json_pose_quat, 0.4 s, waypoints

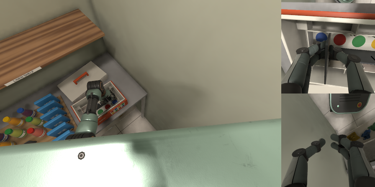R 184 -238 853, 15 0 -99, -1 100 0, 12, tips 0 -15 146, 12 14 147, -12 14 147. L 477 189 871, 5 -9 -99, -55 83 -10, 0, tips 0 8 145, 12 -7 146, -12 -7 146. Base. Camera 114 -6 1686, 44 -4 -90, -10 -100 0
{"right": {"position": [0.184, -0.238, 0.853], "rotation": [0.074, -0.003, 0.997, 0.001], "gripper": 0.012, "thumb": [0.000, -0.015, 0.146], "index": [0.012, 0.014, 0.147], "middle": [-0.012, 0.014, 0.147]}, "left": {"position": [0.477, 0.189, 0.871], "rotation": [0.013, -0.289, 0.956, -0.050], "gripper": 0.000, "thumb": [0.000, 0.008, 0.145], "index": [0.012, -0.007, 0.146], "middle": [-0.012, -0.007, 0.146]}, "base": [0.000, 0.000, 0.000]}

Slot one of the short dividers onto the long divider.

{"right": {"position": [0.183, -0.238, 0.853]}, "left": {"position": [0.476, 0.190, 0.866], "thumb": [0.000, -0.022, 0.125], "index": [0.012, 0.018, 0.131], "middle": [-0.012, 0.019, 0.132]}}
